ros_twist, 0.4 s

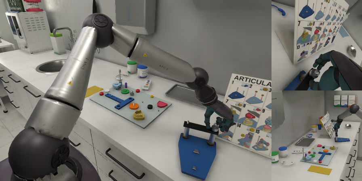R 586 -247 112, -2 1 -100, 53 -85 -2, 35, tips 15 22 124, 24 72 126, 6 72 125, -10 40 62, -21 39 57. Base. Camera -3 -321 549, 68 56 -48, 63 -78 -1

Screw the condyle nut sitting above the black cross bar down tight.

twist: {linear: {x: 0.001, y: -0.002, z: -0.002}, angular: {x: 0.00, y: -0.01, z: 1.34}}
gripper: {position: 0.035}
thumb: {thumb_x: 0.000, thumb_y: 0.000, thumb_z: 0.000}
index: {index_x: 0.000, index_y: 0.000, index_z: 0.000}
middle: {middle_x: 0.000, middle_y: 0.000, middle_z: 0.000}
ring: {ring_x: 0.000, ring_y: 0.003, ring_z: 0.005}
little: {little_x: -0.001, little_y: 0.000, little_z: 0.002}
cmd_vel: {linear: {x: 0.000, y: 0.000}, angular: {z: 0.000}}
